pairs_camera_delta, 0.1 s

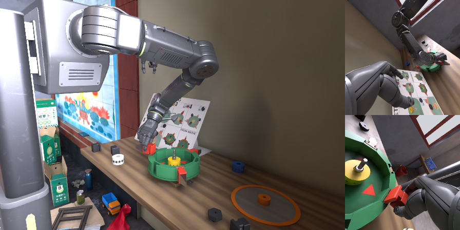R -104 136 829, -20 95 24, -32 17 -93, 13, tips 13 20 104, 13 53 105, 6 38 53, -9 36 47, -18 35 42. L -115 -215 1007, -2 98 21, -83 -13 54, 33, tips 12 -7 104, 12 -70 105, 5 -36 62, -8 -34 55, -18 -33 50. Base. Camera 407, 2 -98 -21

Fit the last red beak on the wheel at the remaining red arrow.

R: position x=+0 y=+7 z=+1 grip=-13 thumb thumb_x=+2 thumb_y=+17 thumb_z=-5 index index_x=+3 index_y=-16 index_z=-6 middle middle_x=+0 middle_y=+0 middle_z=+0 ring ring_x=+0 ring_y=+0 ring_z=+0 little little_x=+0 little_y=+0 little_z=+0 | L: position x=+0 y=+0 z=+0 thumb thumb_x=+0 thumb_y=+0 thumb_z=+0 index index_x=+0 index_y=+1 index_z=+0 middle middle_x=+0 middle_y=+0 middle_z=-1 ring ring_x=+0 ring_y=+0 ring_z=+0 little little_x=+0 little_y=+0 little_z=+0 | base forward=+0 left=+0 turn_left=+0.0
